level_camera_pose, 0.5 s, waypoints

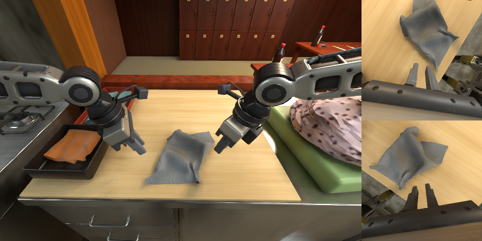R 114 325 279, -24 96 14, 70 7 71, 20. L -112 327 279, 33 94 11, 32 0 -95, 20. Base. Head 0 40. Camera 415, 0 64 77, 100 0 0
R529581320476596514570507571020 L472582320533594511532500405020 B500500500 E500500

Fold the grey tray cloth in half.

R530584338473594519564503577010 L473585334543590505511500401010
